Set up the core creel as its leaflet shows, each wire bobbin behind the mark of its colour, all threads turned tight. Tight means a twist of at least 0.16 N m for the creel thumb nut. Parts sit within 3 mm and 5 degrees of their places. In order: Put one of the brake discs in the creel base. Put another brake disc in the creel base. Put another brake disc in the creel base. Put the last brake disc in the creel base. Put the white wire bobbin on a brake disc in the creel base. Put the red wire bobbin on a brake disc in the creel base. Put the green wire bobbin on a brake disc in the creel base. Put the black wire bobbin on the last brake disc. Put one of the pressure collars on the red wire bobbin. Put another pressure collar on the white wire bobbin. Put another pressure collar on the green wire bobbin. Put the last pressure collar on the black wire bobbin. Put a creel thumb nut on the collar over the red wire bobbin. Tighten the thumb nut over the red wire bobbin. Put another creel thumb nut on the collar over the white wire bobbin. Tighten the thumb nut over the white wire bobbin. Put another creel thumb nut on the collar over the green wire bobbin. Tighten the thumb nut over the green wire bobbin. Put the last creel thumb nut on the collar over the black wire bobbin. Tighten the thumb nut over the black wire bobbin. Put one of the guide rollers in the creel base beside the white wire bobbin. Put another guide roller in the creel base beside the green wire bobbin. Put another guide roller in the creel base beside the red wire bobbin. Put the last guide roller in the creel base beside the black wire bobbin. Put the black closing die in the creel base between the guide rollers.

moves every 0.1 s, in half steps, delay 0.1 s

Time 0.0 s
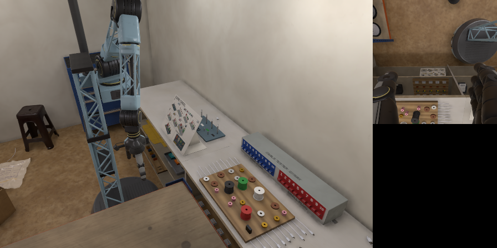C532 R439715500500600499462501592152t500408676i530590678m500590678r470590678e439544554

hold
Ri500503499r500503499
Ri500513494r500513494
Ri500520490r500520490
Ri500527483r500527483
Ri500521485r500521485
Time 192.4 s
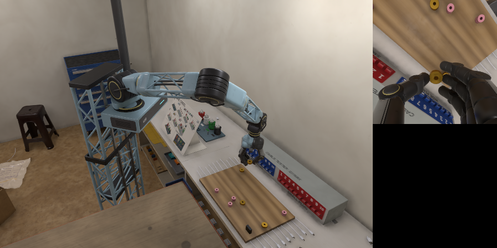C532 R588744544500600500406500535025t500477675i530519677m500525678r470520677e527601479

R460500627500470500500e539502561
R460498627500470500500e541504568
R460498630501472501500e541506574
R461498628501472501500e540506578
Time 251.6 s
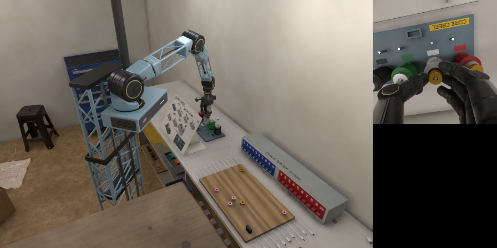C532 R541761704500600501497499600024t500476675i530515677m500524678r470517677e509602638

R497500500497610500500t500509498
R497500500499610499500
R497500500499612499500
R499500501500612500500
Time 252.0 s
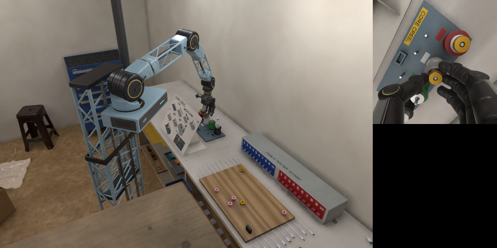C532 R540761703500600500570500572024t500477676i530515677m500524678r470517677e500601645

R499502501500612500500
R500502503499612499500
R501500501499610499500
R501500501499608499500
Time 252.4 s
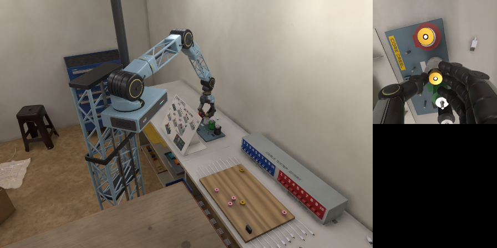C532 R539761703500600500600500499024t500476676i530515677m500524678r470516677e492601651

R501502501500608500500
R503502503500608500500
R504502501499606499500t500508497
R504502498499604499500
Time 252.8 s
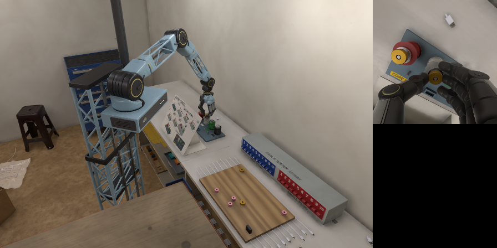C532 R539761704499600501571501430024t500476676i530515677m500524678r470516677e483603656

R504502498499604499500
R504502498499602499500t500509497
R504502498499600499500
R505502497499596499500t500510497
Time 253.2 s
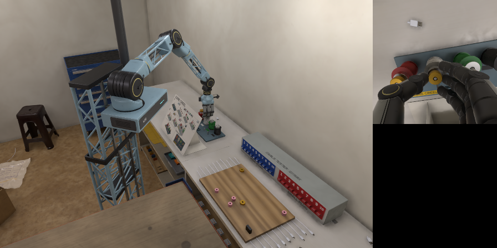C532 R539761705500600501505501400024t500476676i530515677m500524678r470516677e475606661

R505502497500584500500
R504502496500564500500t500508498m500494499
R504500496499518499500t500503499m500497499
R502502494499472499500t500499500m500499500
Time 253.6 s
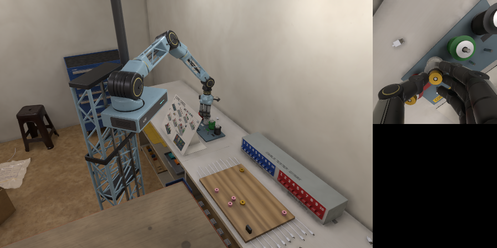C532 R539761705500600501464501407025t500476676i530515677m500524679r470516677e471608663

R502502494500434500500t500499500i500501500m500501500r500501500
R502500494500412500500t500499500i500502500r500502500
R501500496500402500500t500499500m500501500
R497500497500398500500t500498500i500503500m500503500r500503500
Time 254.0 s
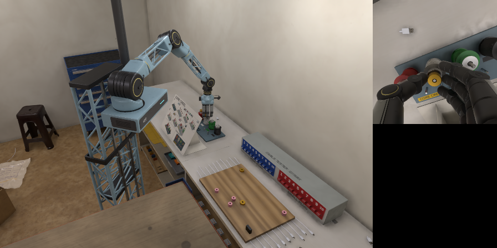C532 R540761704500600500520500402029t500473677i530517677m500525679r470518677e477605660

R499500499501398501500t500495499i500509500m500506499r500509500
R500498497501398501500t500494499i500510501m500505500r500509501
R501498499501398501500t500497499i500509501m500502500r500508501
R500500500501396501500
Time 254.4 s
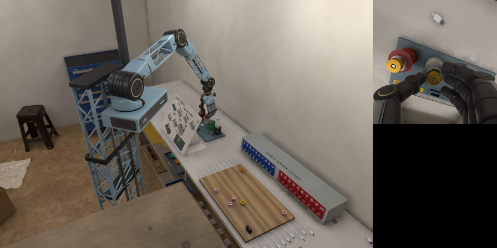C532 R540761704500600500581500442039t500468676i530526677m500530678r470527678e486602655

R500500500501394501500t500502500i500499501m500497500r500499501
R501498499500394500500t500506500i500496500m500494499r500496500
R501498499501396499500t500509500m500494500r500495500
R500498500501406501500t500504500i500495500m500495500r500495500
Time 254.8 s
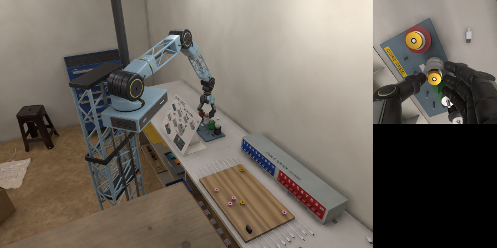C532 R540761704500600500599499515029t500472676i530525678m500525678r470525678e494601649

R500500500501422501500t500501500i500496500m500495500r500495500
R501500499501454501500t500498500i500496500m500499500r500495500
R499500499500482500500i500495500m500501500r500495500
Rr500495500
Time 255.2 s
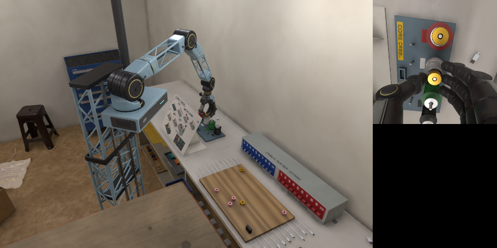C532 R540761704500600501586500551028t500472676i530520678m500524678r470519678e499601646

Ri500495500r500495500
Ri500495500r500495500
Ri500495500r500495500
Ri500495500r500495500
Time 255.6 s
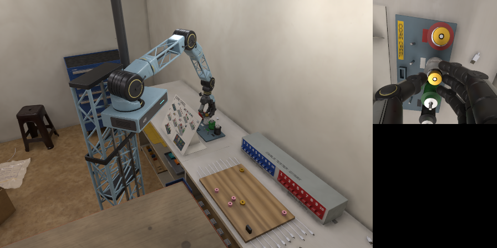C532 R540761704500600500586500551030t500472676i530514678m500525678r470513678e499601646

Ri500495500r500495500
Ri500495500r500495500
Rt500501500i500500499m500499500r500499500
Rt500505499i500499499m500496499r500498499
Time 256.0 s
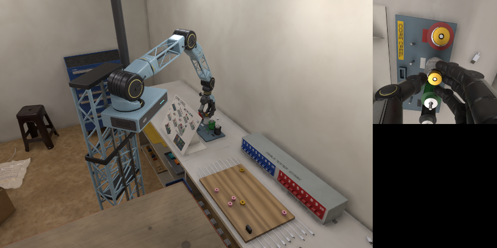C532 R540761704500600500586500551029t500472676i530509678m500525678r470508678e499601646

Rt500508498i500498499m500494499r500497499
Rt500510497i500496499m500494498r500496498
Rm500494498
R500498500i500497499m500493498r500497499
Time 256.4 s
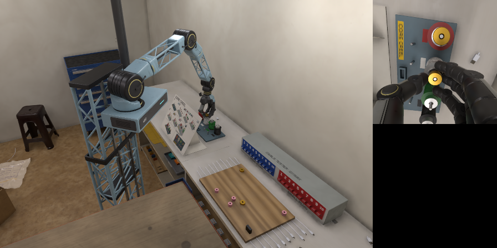C532 R540761704500600500586500551025t500476675i530506677m500524678r470505677e499601646

hold
Rm500492498
hold
R500498500500504500500t500511496i500498499m500491497r500498499
R500498500500518500500t500520492i500493497m500486495r500494497
R500498500500534500500t500528487i500489495m500481493r500490494
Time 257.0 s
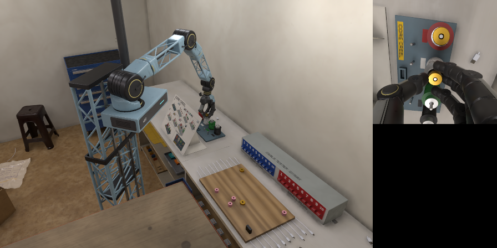C532 R540761704500600500589500546024t500477675i530503675m500524678r470501675e498601647

R500498500500552500500m500480493
R503498500500562500500t500526488m500478493r500494498
R504498501500556500500
R504498501500544500500i500499500m500476492
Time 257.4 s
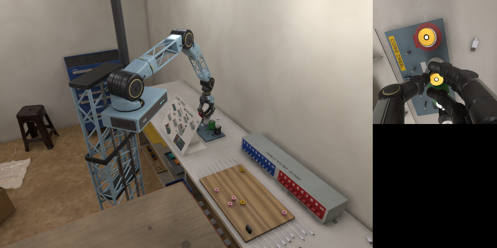C532 R539762704500600501600500510023t500480674i530494671m500525679r470492671e494601649

R506498500500536500500
R506498500500532500500t500524489
R506498500500530500500
R506498500500530500500
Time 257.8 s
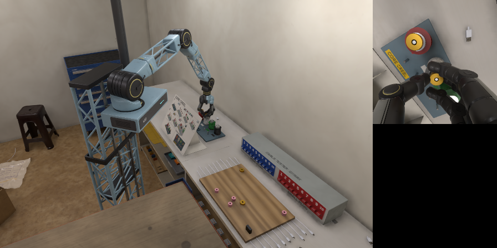C532 R539761704500600501599500483022t500480674i530494671m500525679r470492671e491601651

R506498500499528501500
R507498498499528501500
R507498498500530500500
R507498498500530500500
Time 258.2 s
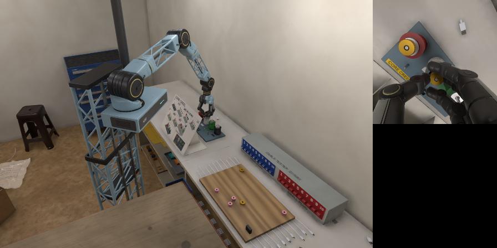C532 R539761704500600500594500466023t500480674i530494671m500525679r470492671e489602653

R507498498500530500500
R507498498500530500500
R507498498500530500500
R507498498500528500500
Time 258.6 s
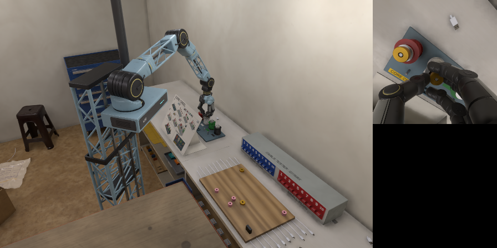C532 R539761704500600500585500447023t500480674i530494671m500526679r470492671e486602655

R505498497500522500500
R507498495500516500500
R507498495500512500500
R500500500500500500500
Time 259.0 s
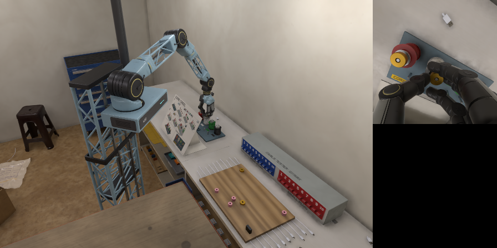C532 R539761704500600500578500438023t500480674i530494671m500526679r470492671e485603655

hold
Ri500499500m500473491r500499500
hold
Rt500523490m500472490
Rt500522491i500499500m500476492
Rt500511496m500486496
R503500497501500501500t500500499i500501500m500499500
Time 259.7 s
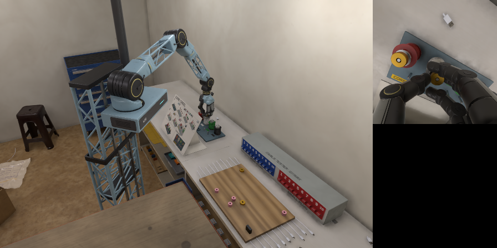C532 R538761705500600500580500439023t500481675i530492671m500527679r470491671e485603656

Rt500499499m500500501r500501500
R503500497i500502500m500501500r500502500
Rt500500499i500502500
Rt500501499i500501500m500500499
R501492499t500498500i500504501m500503500r500504501
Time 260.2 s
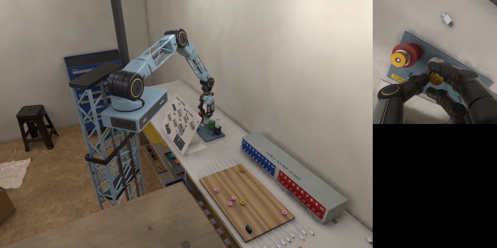C532 R539761704500600500580500440028t500478674i530494671m500529680r470492671e485602655

R500480497t500493500i500514503m500505499r500514503
R502464491500502500500t500487501i500521504m500507499r500520504
R505452483t500485501i500527505m500508499r500527505
R513452455499498501500t500491501i500524504m500505499r500526504
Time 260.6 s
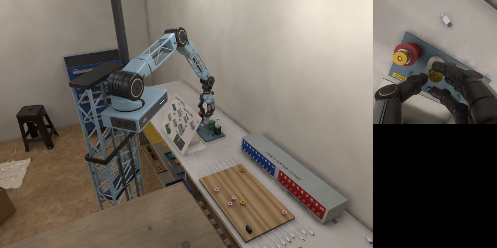C532 R539756703500600501579500439041t500469675i530510675m500534679r470508675e485596654

R524460422499494501500t500497501m500501500
R533474390500484500500i500508501m500499500r500510501
R538484376500470500500t500502500m500497500
R537490370500454500500t500503500i500502500m500497500
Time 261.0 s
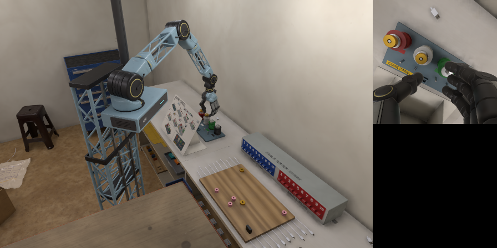C532 R545749686500600501584500446050t500464676i530529678m500537678r470530678e494584643

R539496369499440501500t500503500m500497500
R540498367500432503500m500497500
R540500367500430503500m500497500
R539498369500428500500
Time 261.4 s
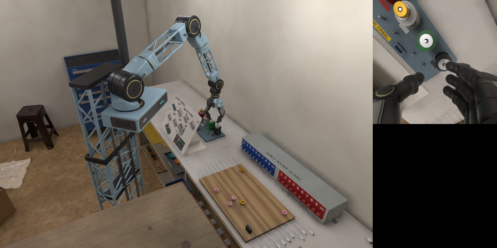C532 R553749658500600500599500487043t500466676i530531678m500533678r470530678e511577624

R538500370500428500500
R539498369501428501500
R540500367501430501500
R539500369500430500500
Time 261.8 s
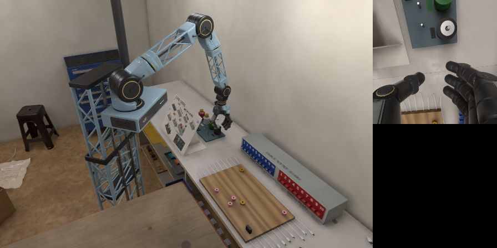C532 R561748631500600501592500539041t500467676i530531678m500531678r470530678e525573600

R538500373500430500500
R538500376500432500500
R539500374501432501500
R538500376501434501500
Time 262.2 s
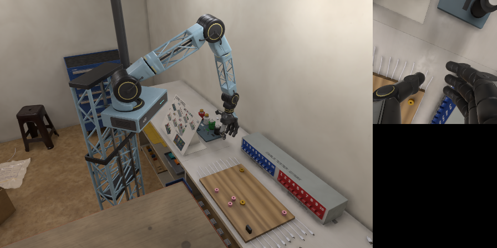C532 R570749604500600500561500579041t500467676i530531678m500531678r470530678e535573575

R537502377500434500500
R537506380500438500500
R537518377500444500500
R537534380500454500500
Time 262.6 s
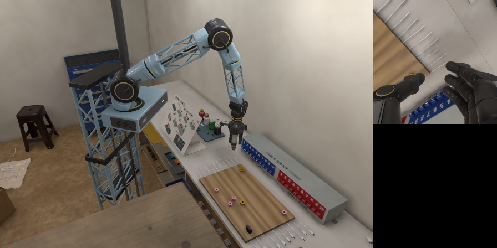C532 R578750578500600500518500598041t500467676i530531678m500531678r470530678e540576548

R531556396500470500500
R524574422500484500500
R514580454
R506572478
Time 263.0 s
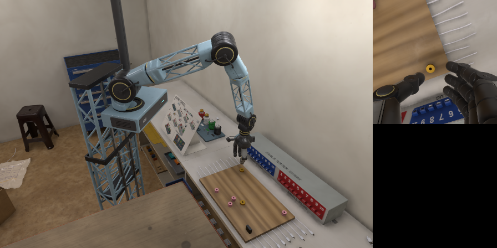C532 R584762558499600500498500600041t500467676i530531678m500531678r470530678e544590533

R500552494
R500530500
R500512500500500497500
hold
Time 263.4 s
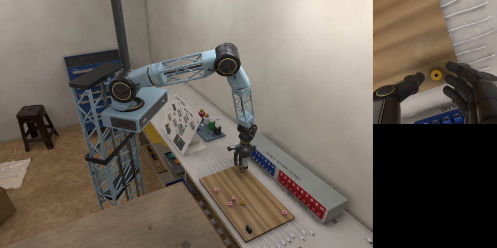C532 R584772557499600500499500600041t500467676i530531678m500531678r470530678e547596535

hold
hold
R503504503
R507510504
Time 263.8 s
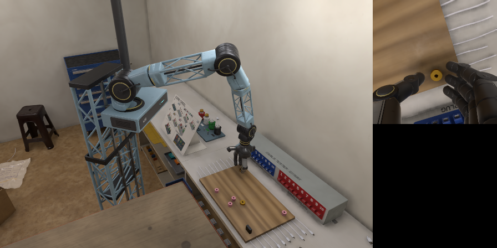C532 R584772557500600500498500600041t500467676i530531678m500531678r470530678e547596535

R507520507
R507526507
R504522504
R501514501
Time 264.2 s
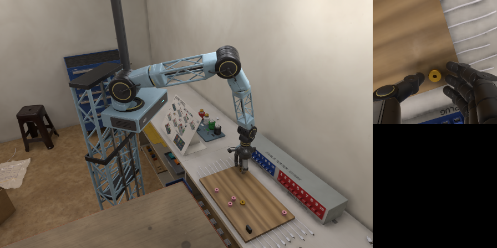C532 R586776558500600500498500600041t500467676i530531678m500531678r470530678e548601536

R500506500
hold
hold
Rt500501500i500499500m500498500r500499500
Rt500505500i500496500m500495500r500495500
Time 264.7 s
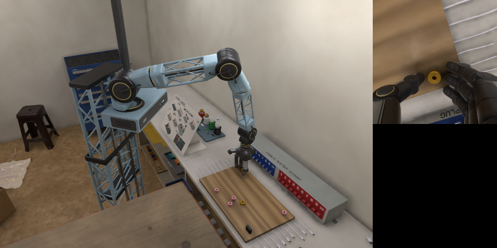C532 R586778558500600500498500600041t500467676i530531678m500531678r470530678e548602536

Rt500508500i500492500m500492500r500492500
Rt500510500i500490500m500494500r500490500
Rt500505500i500496500m500495500r500495500
Rt500505500i500496500m500495500r500496500
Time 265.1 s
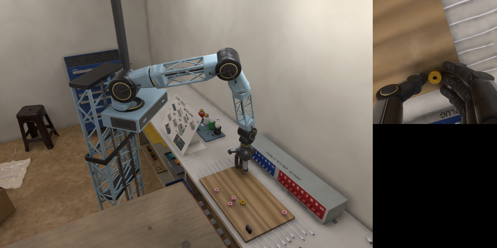C532 R586778558500600500498500600027t500475676i530522678m500525678r470521678e548602537

Rt500501499i500501500m500498499r500501500
Rt500504498i500499499m500497498r500499499
Rt500506497i500499499m500496498r500499499
Rt500506498
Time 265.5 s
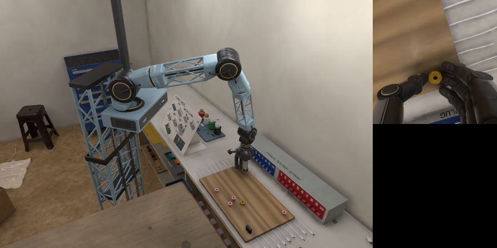C532 R586778558500600500498500600025t500476675i530521677m500525678r470520677e548602537

Ri500499500m500495499r500499500
Rm500494499
Rr500499500
R500498500
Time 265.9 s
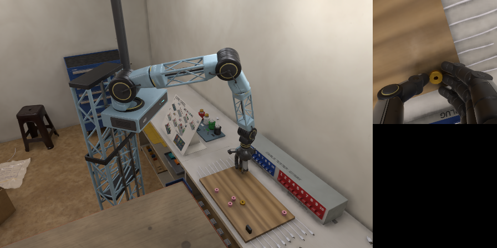C532 R586778558500600500498500600025t500477675i530520677m500525678r470519677e548602537

R500490500
R500478500
R499456501
R496434507500498500500
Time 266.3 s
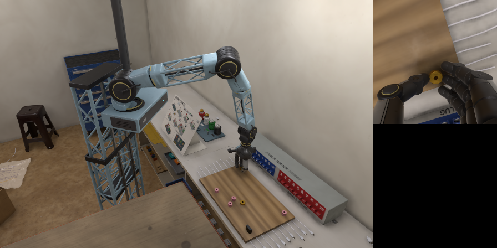C532 R586773558500600500498500600025t500477675i530520677m500525679r470519677e547598536

R496410520500490500500
R491394537501480501500
R484398563500464503500
R476412588499448501500
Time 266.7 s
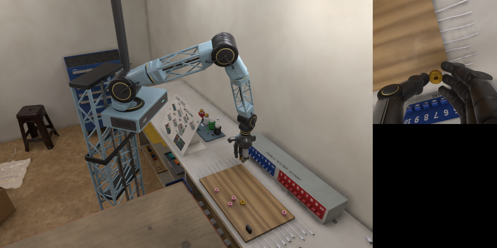C532 R584753566500600500484500599025t500477675i530520677m500525679r470519677e541581536

R468440611500432500500
R465462624501424501500
R462482630501420501500
R465492630501420501500
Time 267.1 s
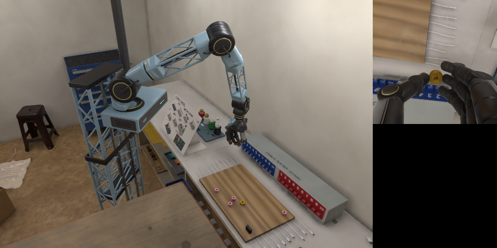C532 R577744590500600500436500577025t500477675i530520677m500525679r470519677e539575546

R463500633501420501500
R463500633500422500500t500503500i500499500m500492498
R463500630501422499500
R461498631503422500500
